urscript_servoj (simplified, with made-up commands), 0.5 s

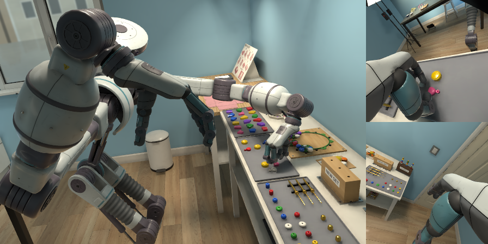R joints 16 82 65 97 87 -105 0, 475 -703 1300, 0 0 -100, 100 0 0, 119, tips 21 -14 152, 30 130 154, 6 130 155. L joints 106 10 -79 61 111 -90 -88, 757 -111 877, 0 1 -100, 74 67 0, 13, tips 24 -34 133, 26 -82 135, 9 -54 92. Torso joints 409. Camera 611 -1231 1546, -19 91 -37, 98 15 -13
right: servoj([0.2872, 1.4344, 1.1300, 1.6990, 1.5140, -1.8295, 0.0053])
right: rq_move(0)
right: set_thumb([0.021, -0.014, 0.152])
right: set_index([0.030, 0.130, 0.154])
right: set_middle([0.006, 0.130, 0.155])
left: servoj([1.8438, 0.1775, -1.3759, 1.0620, 1.9355, -1.5718, -1.5375])
left: rq_move(226)
left: set_thumb([0.024, -0.034, 0.133])
left: set_index([0.026, -0.082, 0.135])
left: set_middle([0.009, -0.054, 0.092])
set_torso([0.409])

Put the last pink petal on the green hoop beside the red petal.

left: servoj([1.8190, 0.1875, -1.3760, 1.0721, 1.9177, -1.5474, -1.5299])
left: rq_move(242)
left: set_thumb([0.024, -0.039, 0.133])
left: set_index([0.026, -0.077, 0.135])
